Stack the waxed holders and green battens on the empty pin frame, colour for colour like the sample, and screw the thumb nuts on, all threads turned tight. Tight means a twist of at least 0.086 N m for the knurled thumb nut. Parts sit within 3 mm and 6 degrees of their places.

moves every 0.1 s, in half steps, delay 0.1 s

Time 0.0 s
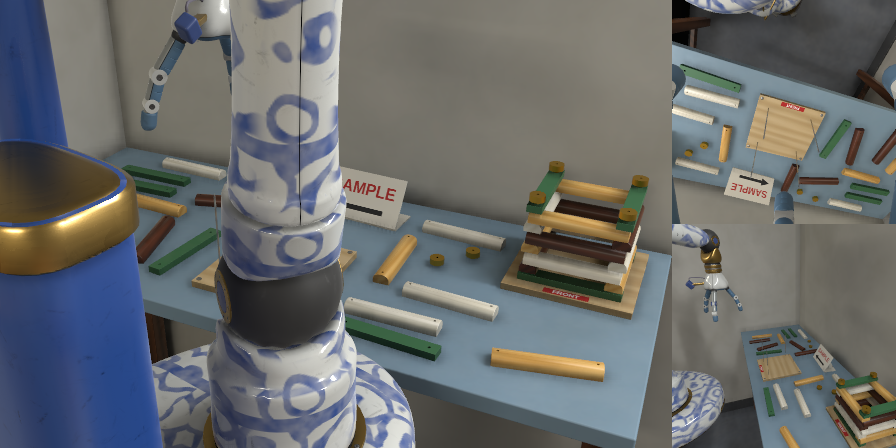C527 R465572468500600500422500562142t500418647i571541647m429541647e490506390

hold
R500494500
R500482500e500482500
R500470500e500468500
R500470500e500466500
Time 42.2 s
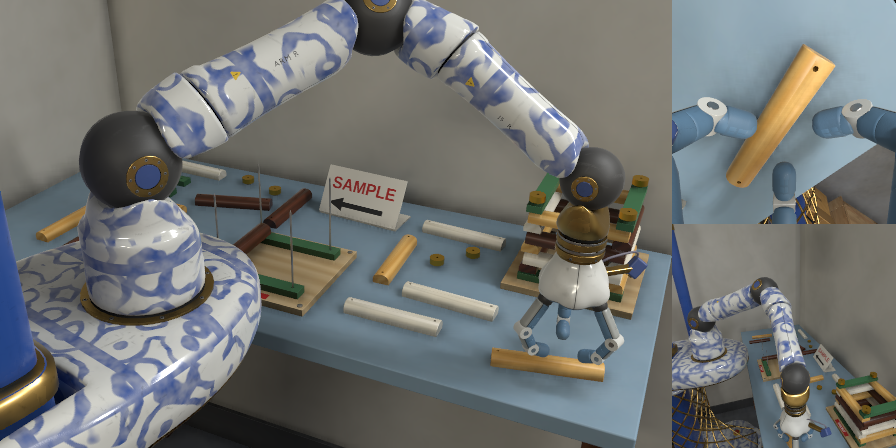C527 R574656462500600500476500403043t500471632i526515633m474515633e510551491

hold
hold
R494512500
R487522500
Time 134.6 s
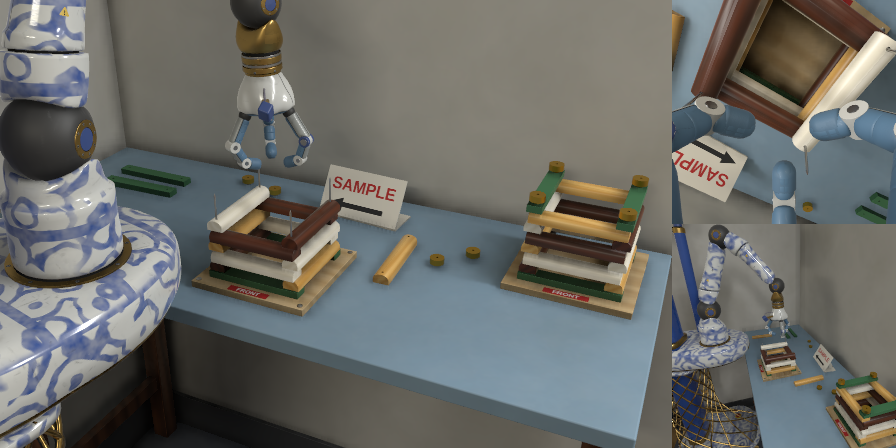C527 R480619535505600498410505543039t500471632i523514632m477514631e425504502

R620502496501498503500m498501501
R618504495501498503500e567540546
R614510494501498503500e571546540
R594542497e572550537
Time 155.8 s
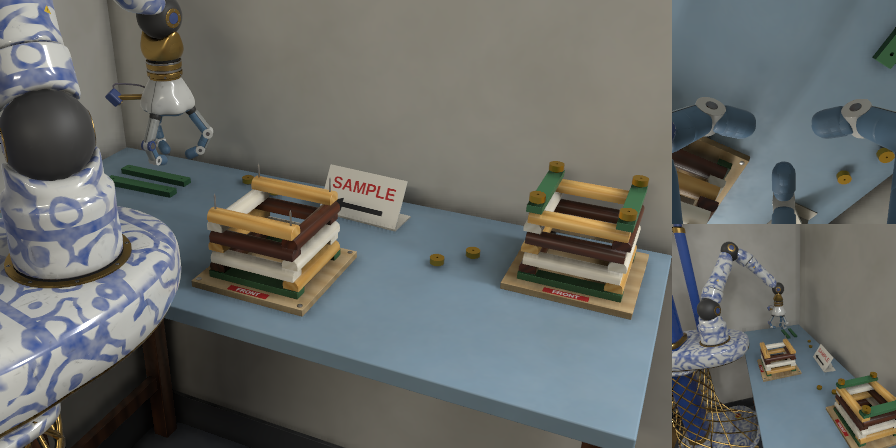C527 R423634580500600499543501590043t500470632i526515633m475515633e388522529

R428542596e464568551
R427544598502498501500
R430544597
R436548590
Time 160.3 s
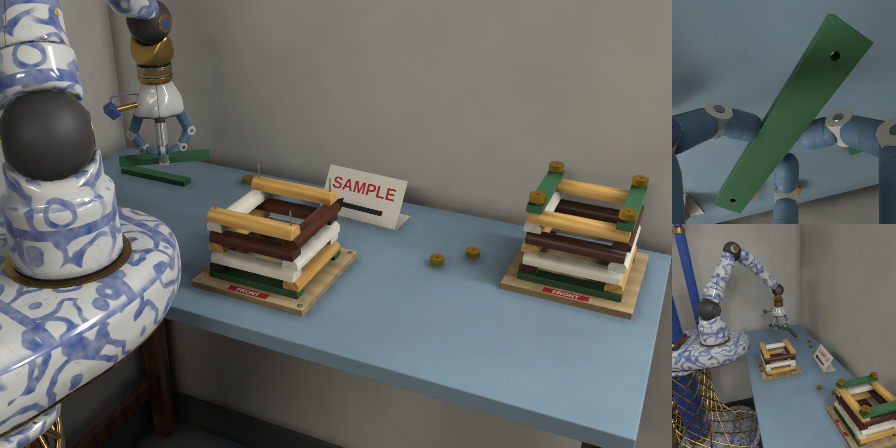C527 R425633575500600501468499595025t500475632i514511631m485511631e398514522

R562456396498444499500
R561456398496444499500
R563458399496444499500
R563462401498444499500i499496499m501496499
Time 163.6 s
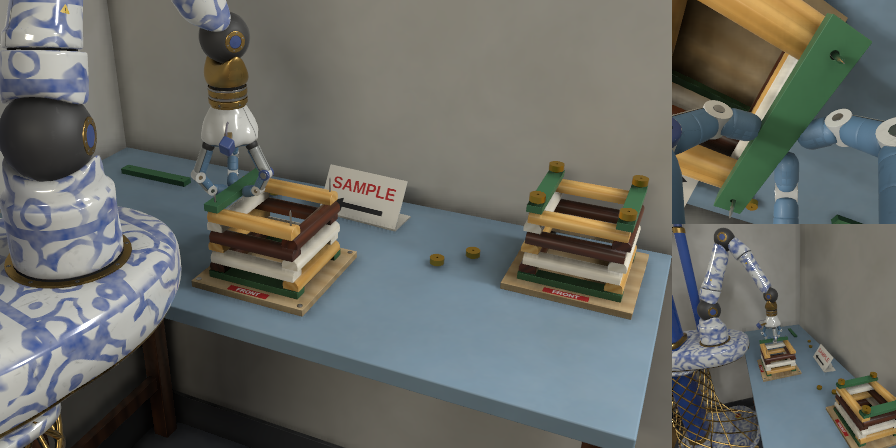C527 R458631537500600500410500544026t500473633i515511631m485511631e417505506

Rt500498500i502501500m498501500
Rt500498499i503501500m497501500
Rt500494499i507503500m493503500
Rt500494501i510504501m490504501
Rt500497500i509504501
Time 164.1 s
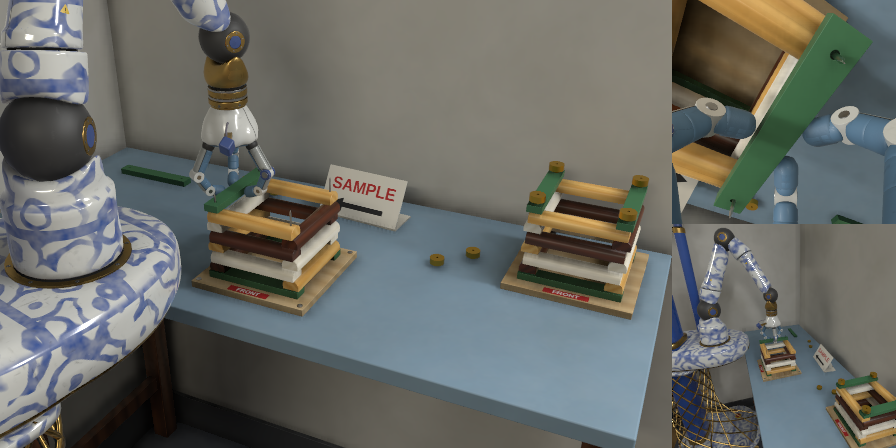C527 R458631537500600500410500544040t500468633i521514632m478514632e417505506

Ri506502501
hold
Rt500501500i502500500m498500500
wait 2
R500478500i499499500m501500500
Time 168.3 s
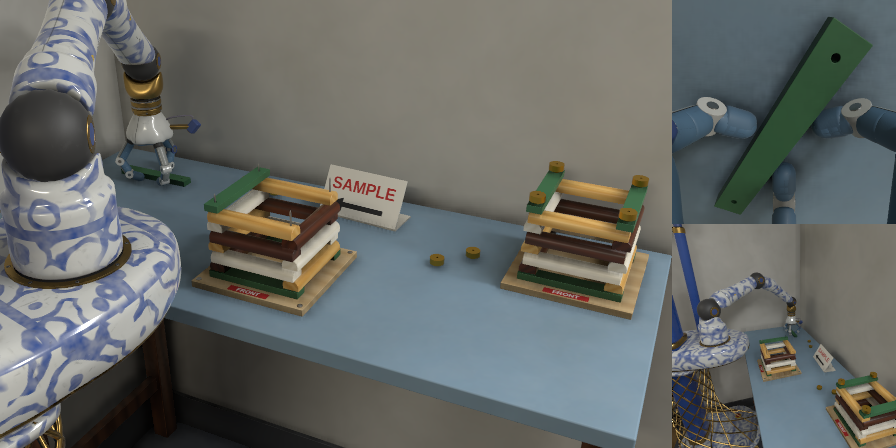C527 R406664624500600500456500410042t500471632i526514632m475515632e402557555

hold
Ri496498500m504498500
Rt500498500i501500500m504497500
hold
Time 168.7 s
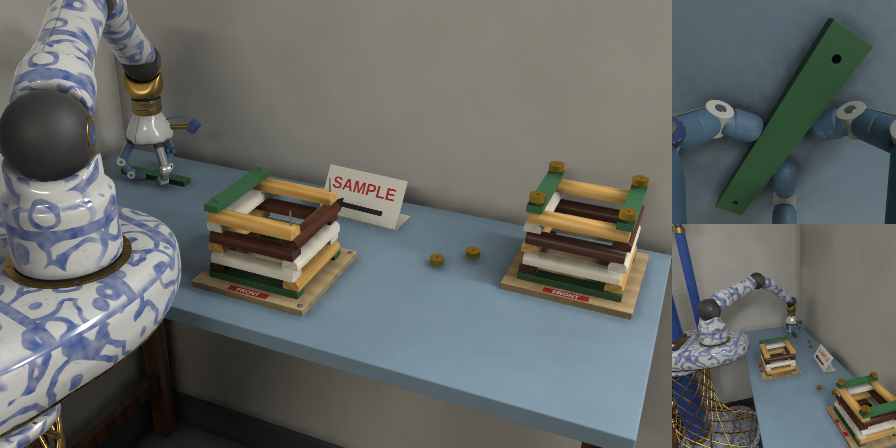C527 R406664624500600500456500410034t500475633i522513632m479513632e402557555

Rm504497500
Rt500501499i498499499m500499499
Rt500504498i494497498m502498498
Rt500505498i493497497m503498497
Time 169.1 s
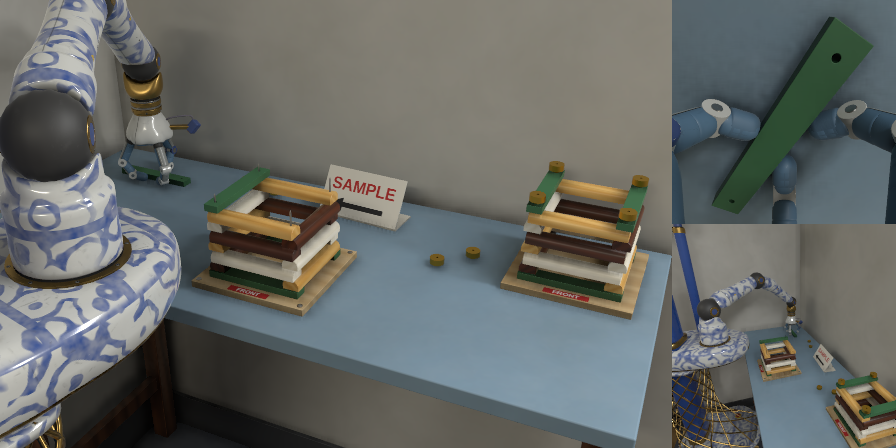C527 R406664624500600500456500410033t500474632i522513632m481511632e402558555

R500498500i495497498m503497498
R500486500t500504499i498497499m503497499
R500468500t500505499
R504442495500502500500i500497500
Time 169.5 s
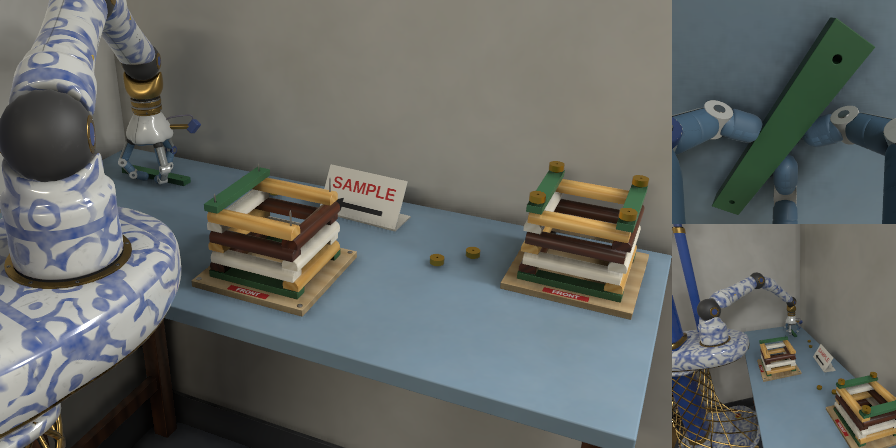C527 R406663624500600500456500410029t500475632i518512631m483511631e403556555

R509422486500506500500m501496499
R528424459500518500500
R548434432498530499500e509412454
R562446415498536499500e511414447
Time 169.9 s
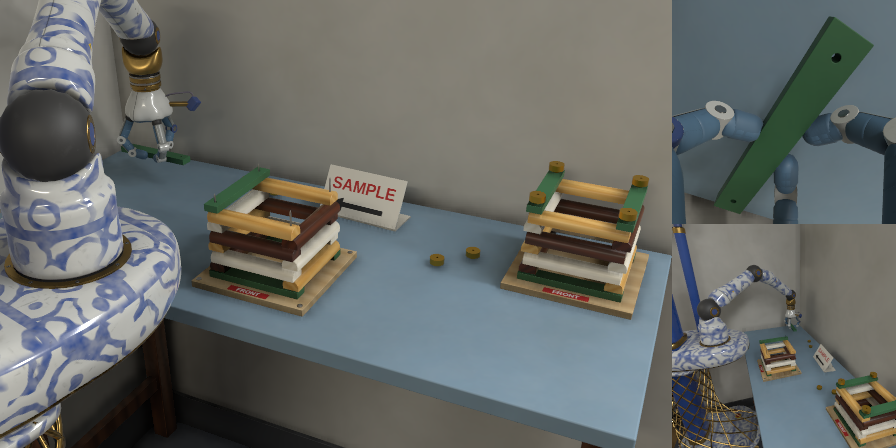C527 R410648618500600501448501415028t500475632i518512631m483511632e404539547

R564452410497538501500e515420444
R567456406497540501500
R567456406498542499500
R567456406498542499500t500504498i500496499m501495499
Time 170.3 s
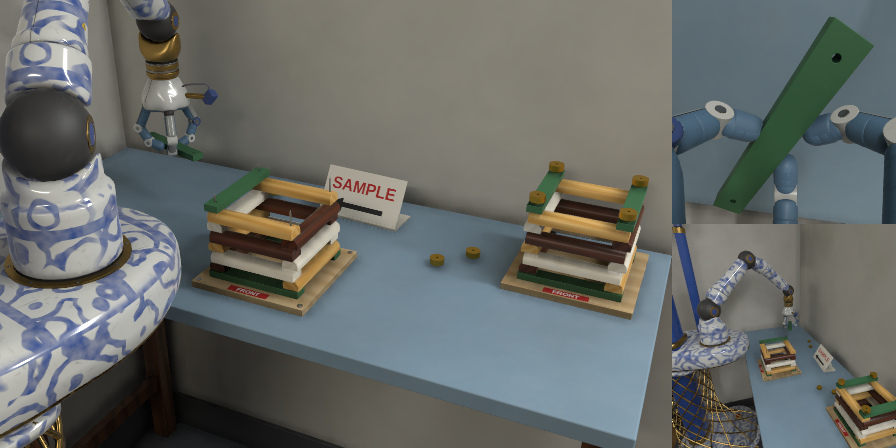C527 R422639601500600501429500430028t500475632i518512631m483511632e407526538

R565454406496540499500
R567454406496540499500e513452437
R567456406497540501500e513456437
R566458408497540501500
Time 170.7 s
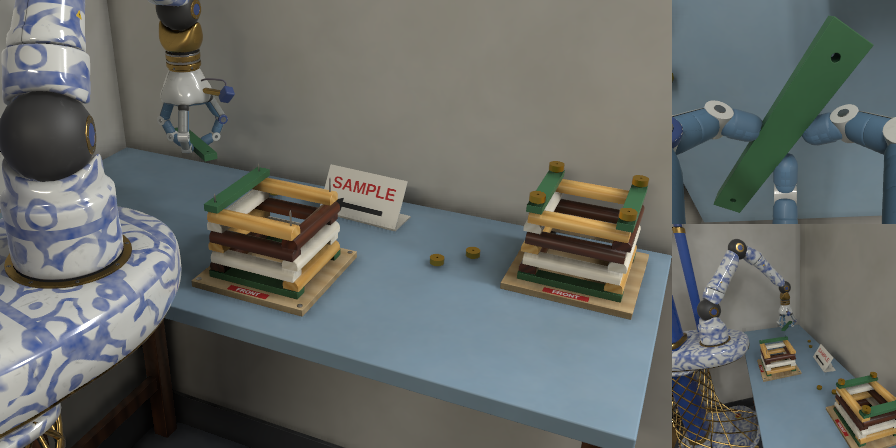C527 R436629581500600501411501454028t500475632i519511631m483511632e411514523

R566458408498540499500
R568466405496542499500
R570476403496542499500
R572486404498544499500
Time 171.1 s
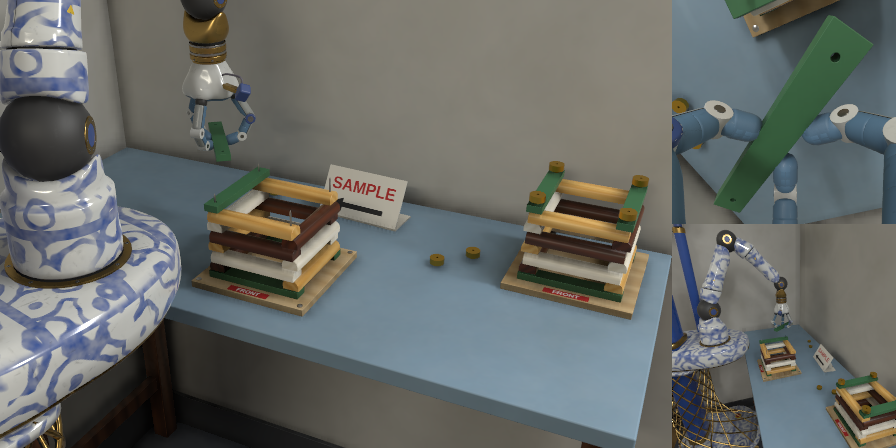C527 R450621561500600501402500483028t500475632i519511631m483511632e414506509

R571494401498544499500
R571498399498544499500
R571500401498542499500e516496478
R569500407498542499500
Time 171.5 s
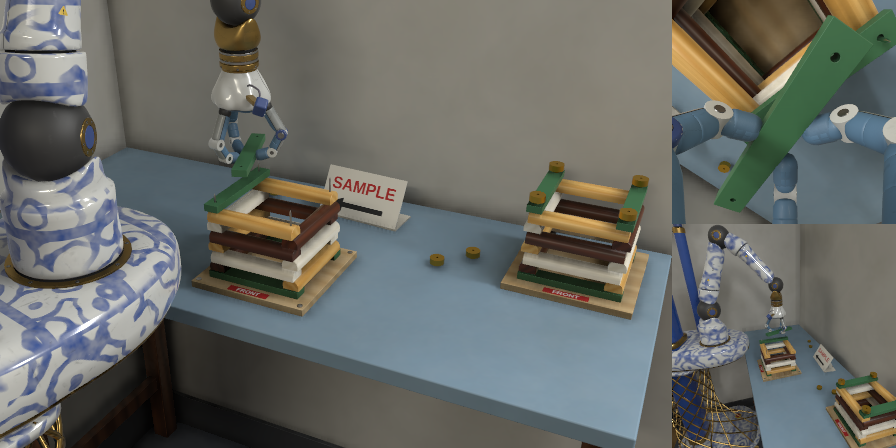C527 R466619537500600501402500518028t500475632i519511631m483511632e419502498

R562500415498538499500
R547500435498528499500
R530500461498516499500
R517500480498510499500
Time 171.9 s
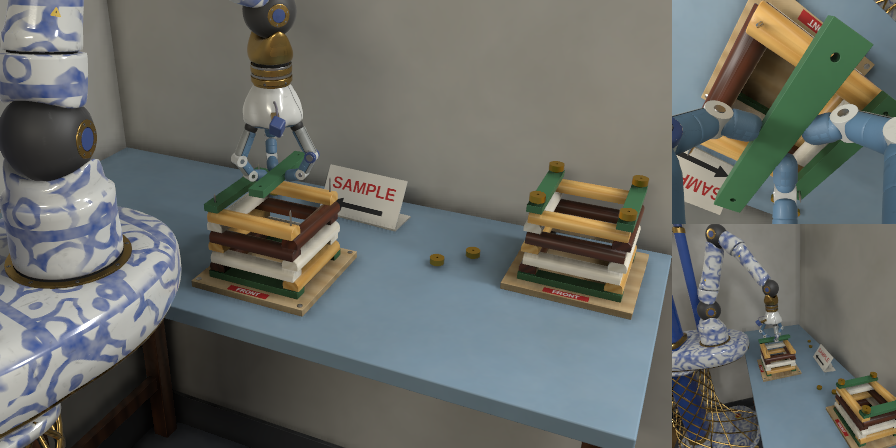C527 R477619521500600501409499541028t500475633i519511631m483511632e422502496

R508500490
R504500495498502499500
hold
hold
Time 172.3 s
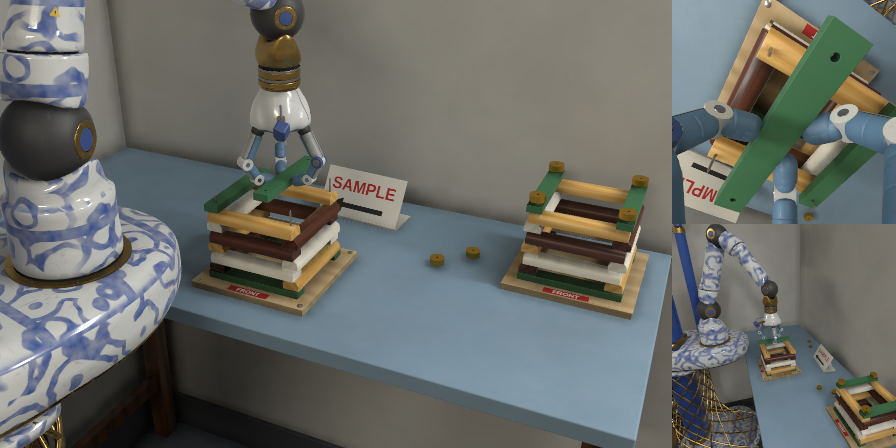C527 R479619519500600500410500544028t500475633i519511631m483511632e423502496

hold
R516504503
R530510510i501496499m500495498
R540514513
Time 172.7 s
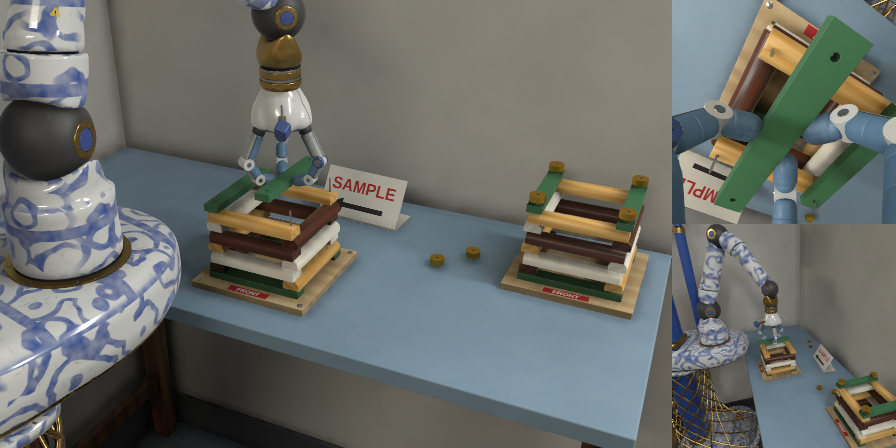C527 R480619520500600500410500544028t500475633i519511631m483511632e424503497

R538516513502500501500
R525518506
R509518503
R500516500
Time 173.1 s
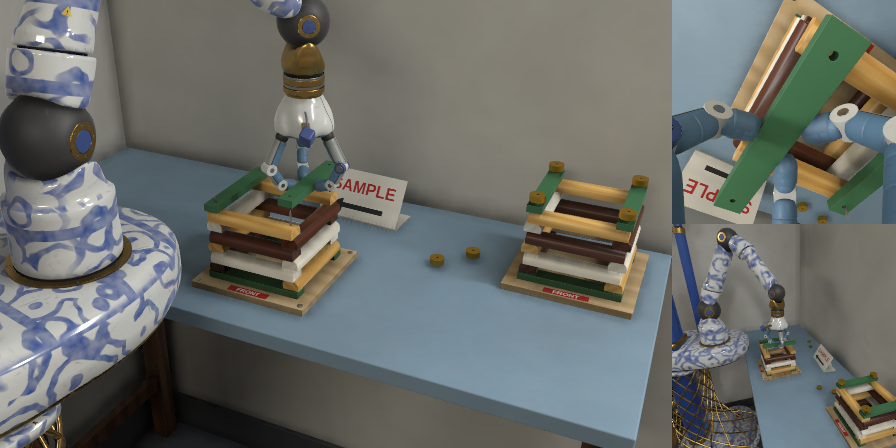C527 R488624522499600500410499544029t500475633i519511631m483511632e430507506

R498514499
hold
hold
hold
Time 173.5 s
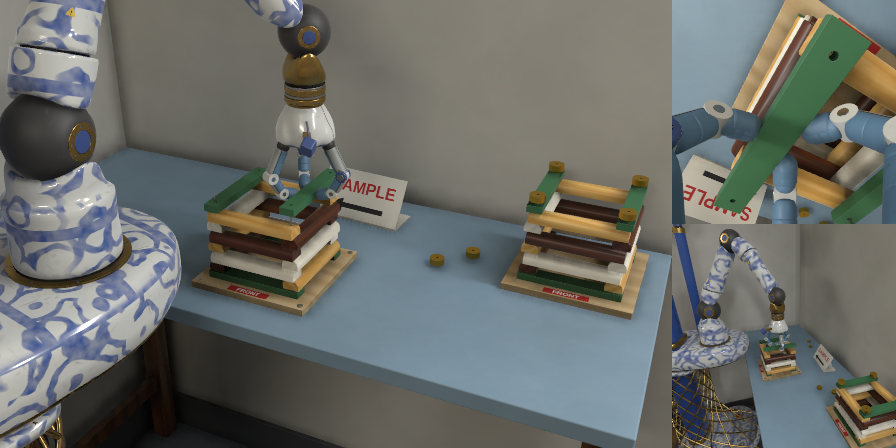C527 R488626522499600500410499544029t500475633i519511631m483511632e430507506

R500500500
R500502500
R500512500
R500524500
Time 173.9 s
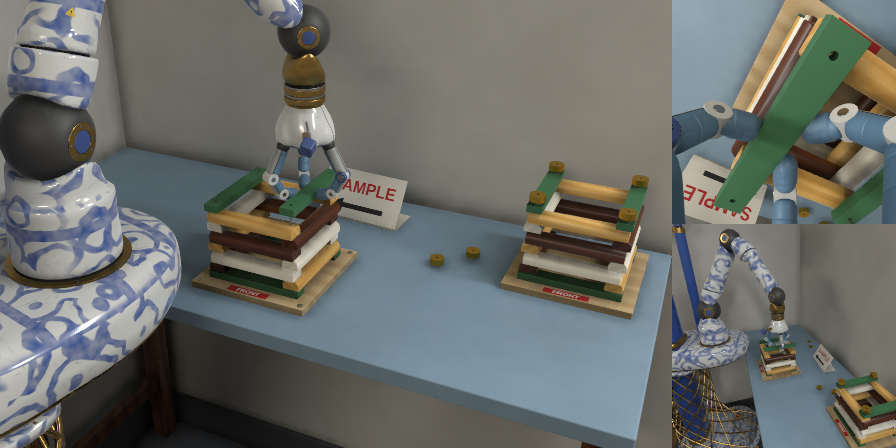C527 R488626522499600500410499544029t500475633i519511631m483511632e431508507

R500526500e508512520
R500520500t500504498i500498500m500497499
Rt500501499i500499500m500499500
Rt500499500i501500500m499500500
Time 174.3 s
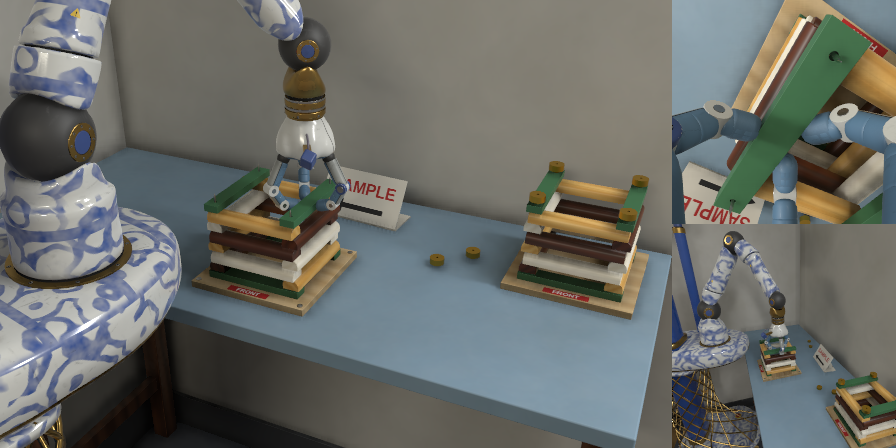C527 R488631522499600500410499544029t500475633i519511631m483511632e432509510

R500500500t500499500i501501500m499501500
Rt500498500i502501500m498501500
Rt500498500i503501500m497501500
Rt500494500i506503500m493503500
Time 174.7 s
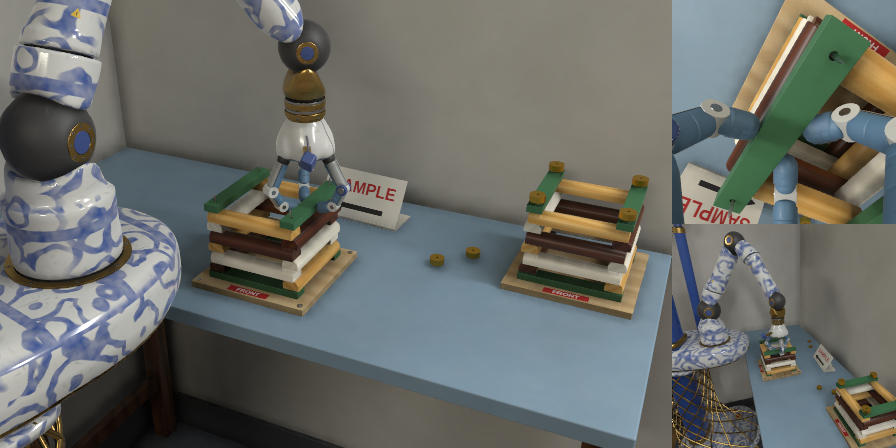C527 R488631522499600500410499544032t500472633i520512632m482512632e433510510

Rt500495500i506504500m492504500
Rt500497500i505503501m493503501
Rm496502501
hold
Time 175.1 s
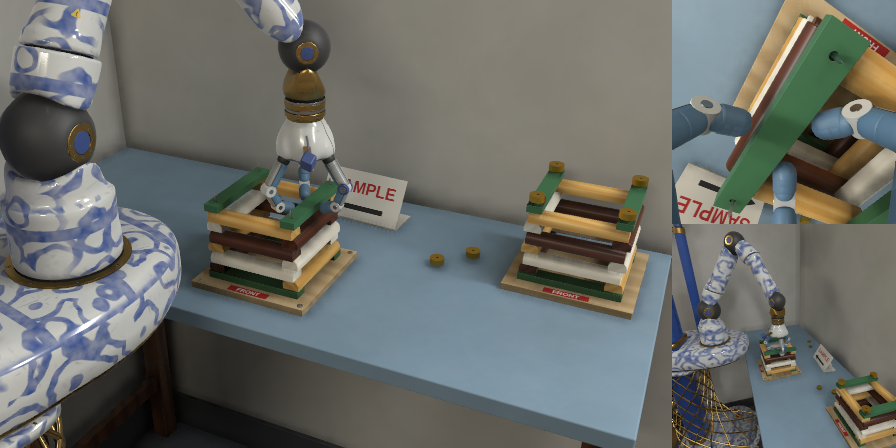C527 R488631522499600500410499544046t500467633i526515632m474515632e433510510

Rt500501500
hold
Rm499500500
hold
R500496500t500502500i498499500m502498500
R500480500t500504500i496498500m504498500
R504462501t500504500m504498500
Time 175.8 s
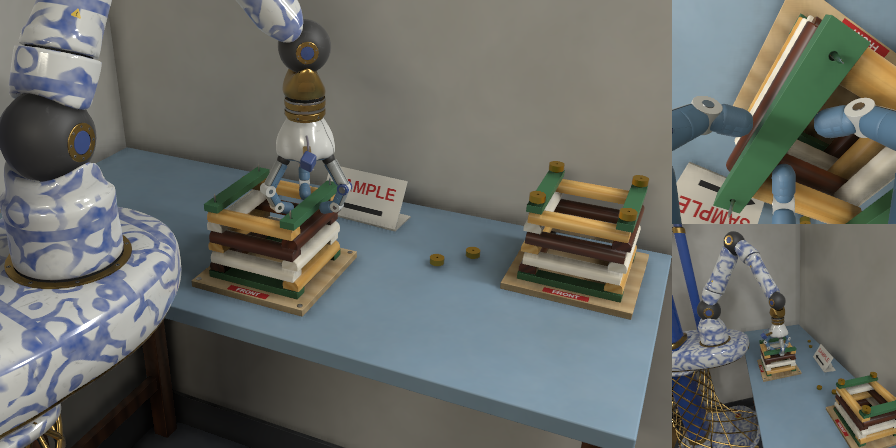C527 R488631522499600500410499544045t500469633i526515632m473515633e432509509

R526446504
R551442511t500502499m502499499
R582464519t500504499i496498498m504498498
R602496523t500501500i499500500m501500500
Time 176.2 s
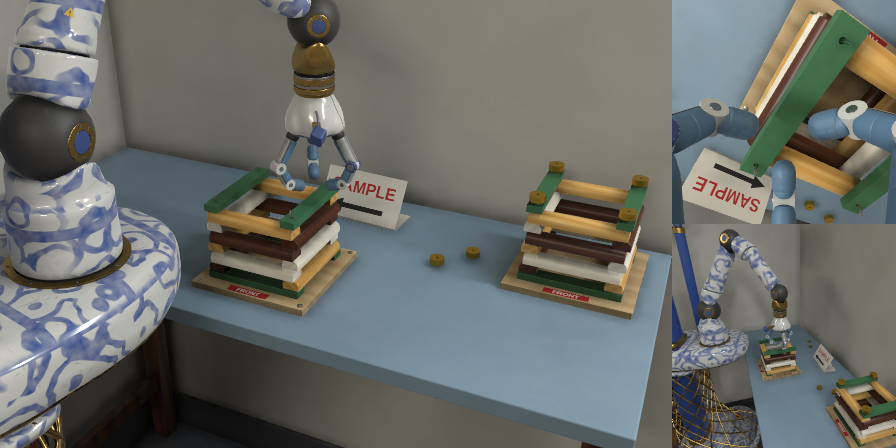C527 R495620524500600501410499544037t500473632i523513632m477513632e433509509

R606534525i500500501
R597558524e579570554
R590570522501500498500
R588576521
